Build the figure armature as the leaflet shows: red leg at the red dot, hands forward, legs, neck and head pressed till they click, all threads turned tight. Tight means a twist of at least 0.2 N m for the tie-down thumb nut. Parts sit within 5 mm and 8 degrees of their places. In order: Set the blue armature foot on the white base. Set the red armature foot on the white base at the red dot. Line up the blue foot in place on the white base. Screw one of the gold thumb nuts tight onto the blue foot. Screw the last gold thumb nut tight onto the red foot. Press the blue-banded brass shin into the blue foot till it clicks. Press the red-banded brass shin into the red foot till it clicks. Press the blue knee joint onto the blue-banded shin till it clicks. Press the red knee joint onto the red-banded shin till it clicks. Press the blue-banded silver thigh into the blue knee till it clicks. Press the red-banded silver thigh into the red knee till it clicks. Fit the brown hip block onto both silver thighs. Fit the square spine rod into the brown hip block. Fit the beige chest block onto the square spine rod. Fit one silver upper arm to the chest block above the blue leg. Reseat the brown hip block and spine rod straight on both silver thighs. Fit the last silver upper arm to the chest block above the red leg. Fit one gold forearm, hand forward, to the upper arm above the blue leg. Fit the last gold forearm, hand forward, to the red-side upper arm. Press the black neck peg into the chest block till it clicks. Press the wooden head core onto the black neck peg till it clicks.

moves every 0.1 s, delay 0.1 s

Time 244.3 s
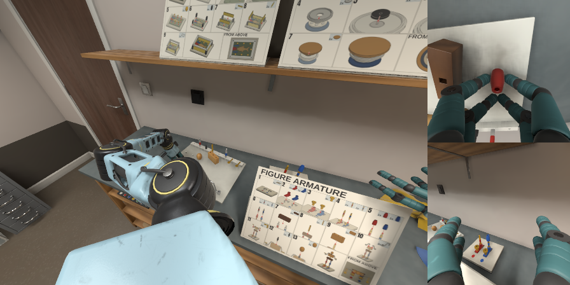C539 R627584312490508599599501510112t519434631i519566631m481566631r481434631e581582201 L443660405517596522421500562020t518516631i519480631m481491631r481506632e429578321 E572538

Lt500486495i500521492m500519489r500479488
Lt500479490i500532484m500530479r500469478
L500494498i500529485m500528481r500471480
L502487498i500530485m500528481r500470479
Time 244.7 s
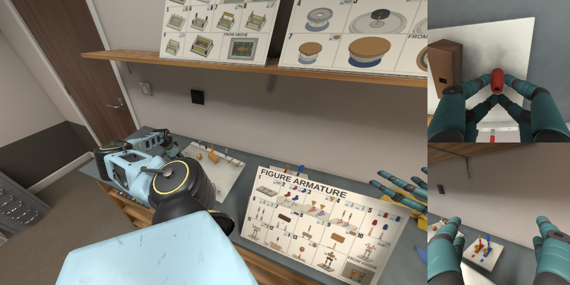C539 R627584312490508599599501510112t519434631i519566631m481566631r481434631e581582201 L443660405517596522421500562014t518513630i519483630m481494630r481504631e429578321 E572538

L512478496500503501500i500530484
L527471493500507501500t500487495i500523490m500521487r500477486
L543468489499511501500t500492497i500515494m500514492r500484491e496484499
L556470486499514501500t500490496i500519492m500518490r500481489
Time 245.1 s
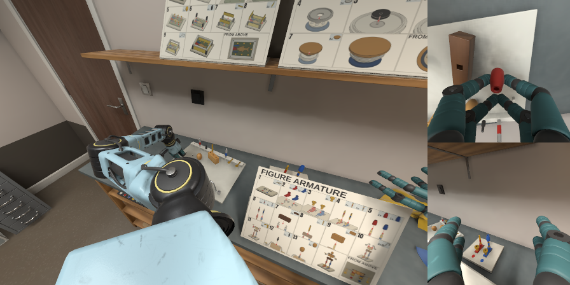C539 R627584312490508599599501510112t519434631i519566631m481566631r481434631e581582201 L449652403517596521424499565014t518513630i519483630m481494630r481504631e427574320 E572538

L564473485499515501500t500487494i500522490m500522487r500477486
L569476484498517502500t500484493i500526488m500525485r500474483e508488515
L573478483498518501500t500482492i500529486m500528482r500472481e511492518
L574480482498518501500t500480491i500532483m500530479r500469478e515494522
